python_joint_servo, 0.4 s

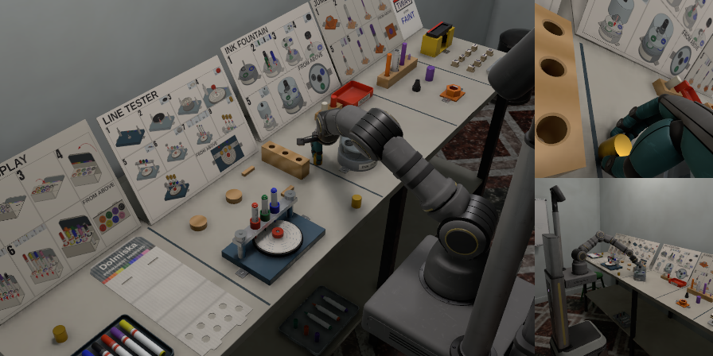R joints -12 52 -43 87 32 20 11, 582 -213 860, 0 0 -100, 69 -73 0, 20, tips 13 22 104, 21 54 106, 5 56 105. Torso joints 531. Base. Camera -228 975 1920, 50 -60 -62, -77 -64 -1
arm.servo_j([-0.208, 0.904, -0.746, 1.518, 0.552, 0.355, 0.192])
arm.gripper.move(0.020)
arm.move_thumb(0.013, 0.022, 0.104)
arm.move_index(0.021, 0.054, 0.106)
arm.move_middle(0.005, 0.056, 0.105)
torso.move(0.531)
base.move(0.000, 0.000, 0.000)

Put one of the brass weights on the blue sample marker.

arm.servo_j([-0.216, 0.869, -0.763, 1.526, 0.559, 0.378, 0.154])
arm.gripper.move(0.006)
arm.move_thumb(0.014, 0.029, 0.103)
arm.move_index(0.020, 0.050, 0.105)
arm.move_middle(0.005, 0.053, 0.104)
